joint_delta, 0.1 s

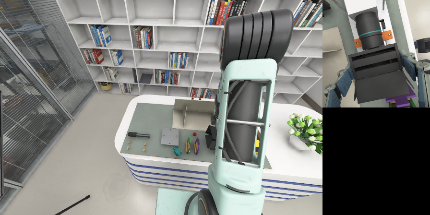R joints -6 33 -22 122 -6 24 83, 428 -161 149, 0 -26 -97, -100 -1 0, 93. Torso joints 384. Base. Camera 1 143 787, 69 7 -72, 11 -99 0

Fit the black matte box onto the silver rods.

R502507502500502492500488 B500500500
